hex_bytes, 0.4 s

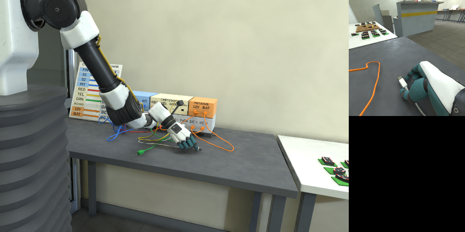R 108 379 1043, 55 79 27, 44 0 -90, 16, tips 15 25 124, 15 69 125, 6 43 74, -10 40 66, -22 39 60. Base. Camera 395, 1 23 97, 100 -6 0

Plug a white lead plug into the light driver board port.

8347A385D800800800D3A7FD7F480A800800800800800800800800800800800800800800800
